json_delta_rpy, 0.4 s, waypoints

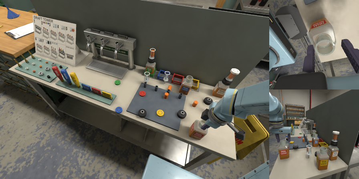R 345 39 948, 1 10 -100, 99 -11 0, 52. Base. Camera 11 216 1472, 59 26 -77, 41 -91 0

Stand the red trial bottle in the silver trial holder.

{"arm": {"position": {"x": 2.1, "y": 2.3, "z": -16.7}, "grip": 0.34}, "base": {"forward": 0.0, "left": 0.1, "turn_left": 0.0}}
